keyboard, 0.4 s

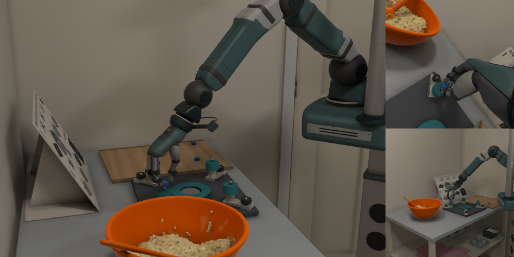R -74 500 1226, 2 100 1, -87 2 -50, 12, tips 15 33 124, 24 62 125, 7 59 126. Base. Camera 606, 0 28 96, 100 0 0

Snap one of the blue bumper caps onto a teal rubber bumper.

> f11 x12
